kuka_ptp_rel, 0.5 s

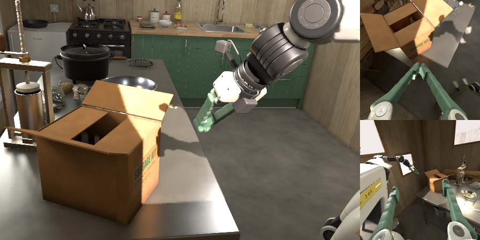R joints 70 73 -32 144 -23 22 -79, 341 -113 561, 10 99 -8, 100 -10 2, 124. L joints 73 122 -64 116 -42 17 -106, 360 673 336, 60 -9 -80, -38 -91 -17, 0. Torso joints 553. Camera 22 1275 658, 50 -76 -42, -81 -58 7

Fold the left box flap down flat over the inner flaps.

R: PTP_REL {A1 0.19, A2 0.03, A3 0.15, A4 0.07, A5 -0.01, A6 0.01, A7 0.21}
L: PTP_REL {A1 2.63, A2 -10.44, A3 -11.94, A4 -19.81, A5 9.77, A6 1.48, A7 2.39}
